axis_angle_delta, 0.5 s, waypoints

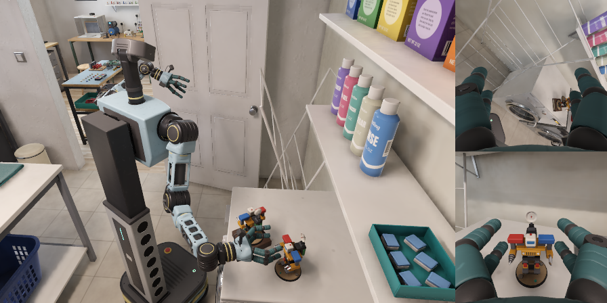R 27 -677 184, 82 -57 -3, -57 -82 0, 74, tips 19 -47 132, 19 43 132, -19 43 132, -19 -43 132. L 443 149 413, 45 -75 -49, -31 -65 70, 112, tips 19 66 131, 19 -66 131, -19 -66 131, -19 66 131. Base. Camera -555 -969 958, 65 53 -54, 63 -78 -1

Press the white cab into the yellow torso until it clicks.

right position: -4.6 3.2 5.0; rotation: -0.77 -0.64 0.04 0.2; gripper: 11.2; thumb: 0.0 -1.9 -0.1; index: 0.0 2.3 -0.1; middle: 0.0 2.3 -0.1; ring: 0.0 -2.3 -0.1
left position: -0.1 0.0 0.0; rotation: -0.50 0.56 0.66 0.4; thumb: 0.0 0.0 0.0; index: 0.0 0.0 0.0; middle: 0.0 0.0 0.0; ring: 0.0 0.0 0.0
base: 0.0 0.0 0.0
